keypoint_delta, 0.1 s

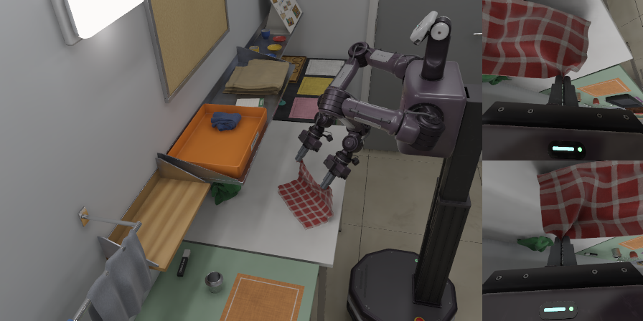R 163 1159 1552, -56 79 -24, 40 0 -92, 2. L 246 1160 1353, -56 79 -25, 40 0 -92, 2. Base. Camera 1324, -5 59 80, 100 8 0

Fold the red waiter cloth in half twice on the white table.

R505498502502500495498500504 L505499503498499503502499494 B500500500
